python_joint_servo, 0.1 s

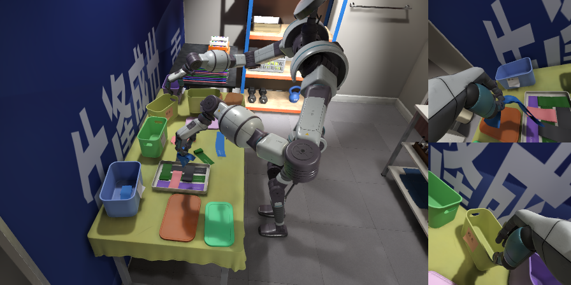R joints 51 44 -42 97 37 -65 30, 776 -261 199, 7 0 -100, 99 13 7, 23, tips 21 36 153, 30 80 154, 6 80 154. L joints 46 73 -45 127 33 -85 84, 583 409 280, 7 2 -100, -82 -57 -7, 0, tips 25 -57 151, 31 -74 154, 6 -67 152. Torso joints 548. Base. Camera 384 1386 1125, 6 -78 -63, -100 -9 2
right.servo_j([0.897, 0.762, -0.732, 1.694, 0.644, -1.135, 0.524])
right.gripper.move(0.023)
right.move_thumb(0.021, 0.036, 0.153)
right.move_index(0.030, 0.080, 0.154)
right.move_middle(0.006, 0.080, 0.154)
left.servo_j([0.811, 1.268, -0.778, 2.215, 0.575, -1.487, 1.465])
left.gripper.move(0.000)
left.move_thumb(0.025, -0.057, 0.151)
left.move_index(0.031, -0.074, 0.154)
left.move_middle(0.006, -0.067, 0.152)
torso.move(0.548)
base.move(0.000, 0.000, 0.000)

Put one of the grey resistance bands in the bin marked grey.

right.servo_j([0.892, 0.706, -0.767, 1.732, 0.590, -1.181, 0.577])
right.move_middle(0.006, 0.081, 0.154)
left.servo_j([0.869, 1.227, -0.758, 2.119, 0.579, -1.441, 1.361])
left.move_thumb(0.029, -0.097, 0.126)
left.move_index(0.029, -0.042, 0.139)
left.move_middle(0.007, -0.057, 0.146)
